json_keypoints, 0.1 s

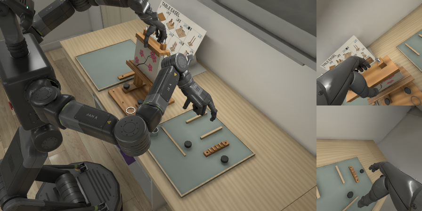R 500 -431 1091, 0 1 -100, 50 -87 0, 96, tips 15 -10 124, 24 104 125, 6 104 126, -10 40 66, -21 39 59. L 535 -45 1171, -22 0 -98, -98 -1 22, 70, tips 15 -4 124, 21 -89 126, 4 -90 126, -13 -90 121, -28 -92 108. Base. Camera -40 -1010 1887, 37 61 -70, 85 -53 0
{"right": {"points": [499.4, -431.5, 1211.0, 471.1, -380.4, 1091.2, 528.7, -481.1, 1090.8], "thumb": [15.0, -10.4, 123.5], "index": [23.9, 103.8, 124.5], "middle": [6.4, 104.3, 125.6], "ring": [-9.6, 39.9, 66.0], "little": [-21.2, 38.6, 59.4]}, "left": {"points": [561.2, -44.8, 1288.2, 490.8, -45.1, 1181.1, 578.7, -44.2, 1161.2], "thumb": [15.1, -4.2, 124.4], "index": [20.8, -89.0, 125.7], "middle": [3.8, -89.8, 125.9], "ring": [-12.7, -89.8, 121.4], "little": [-27.9, -91.6, 108.4]}, "base": [0.0, 0.0, 0.000]}

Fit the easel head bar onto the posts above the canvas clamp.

{"right": {"points": [499.5, -431.4, 1210.9, 471.2, -380.6, 1091.1, 528.6, -480.9, 1090.7], "thumb": [15.0, -10.4, 123.9], "middle": [6.4, 103.8, 125.7], "ring": [-9.7, 39.9, 65.6], "little": [-21.3, 39.0, 58.6]}, "left": {"points": [564.7, -44.7, 1291.7, 494.6, -45.0, 1184.6, 581.9, -44.1, 1164.8], "thumb": [15.2, -5.6, 124.4], "index": [20.7, -89.2, 125.7], "middle": [3.8, -89.0, 125.9], "ring": [-12.7, -88.5, 121.3], "little": [-27.7, -90.8, 108.4]}, "base": [-0.2, 0.1, 0.000]}
